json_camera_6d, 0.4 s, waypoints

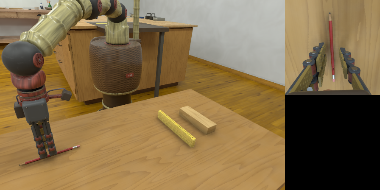R -297 161 541, -5 89 45, -50 -41 76, 28. Camera 441, 4 -89 -45
{"arm": {"position": [-0.297, 0.161, 0.541], "rotation": [-0.866, 0.189, -0.464, -0.498, -0.413, 0.762], "gripper": 0.028}}

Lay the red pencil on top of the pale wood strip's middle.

{"arm": {"position": [-0.292, 0.173, 0.548], "rotation": [-0.864, 0.188, -0.467, -0.501, -0.410, 0.762], "gripper": 0.028}}
